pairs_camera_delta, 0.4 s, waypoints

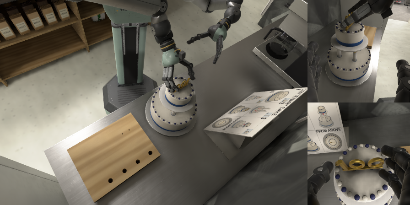R 119 -83 802, 40 86 30, -81 49 -31, 90, tips 0 -54 145, 23 45 146, 0 54 147, -23 42 146. L 229 -244 895, -64 76 -14, -77 -60 23, 126, tips 0 76 145, 23 -74 147, 0 -74 147, -23 -74 147. Camera 932, 10 -47 -88

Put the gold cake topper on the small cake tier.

R: position x=-1 y=+1 z=+1 rotation rx=+0.1 ry=+0.0 rz=+0.0 grip=-1 thumb thumb_x=+0 thumb_y=-1 thumb_z=+0 index index_x=+0 index_y=+7 index_z=+0 middle middle_x=+0 middle_y=-1 middle_z=+0 ring ring_x=+0 ring_y=+23 ring_z=-1 | L: position x=+0 y=+0 z=+0 rotation rx=+0.0 ry=+0.1 rz=+0.0
